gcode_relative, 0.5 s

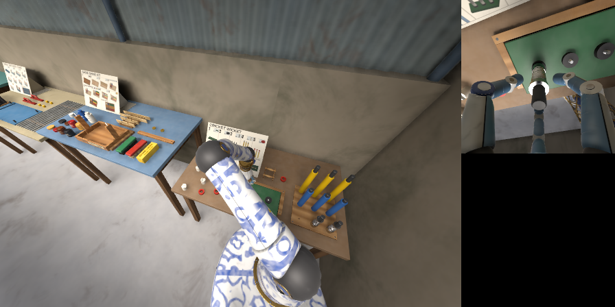R 493 91 123, -2 2 -100, -91 -41 1, 56, tips 0 -36 146, 32 17 146, -30 19 146. Base. Camera 19 153 918, 66 2 -75, 2 -100 0

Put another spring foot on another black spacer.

G91 G1 X-0.7 Y-0.3 Z29.2 A-0.4 B-0.9 C0.2 S62.9
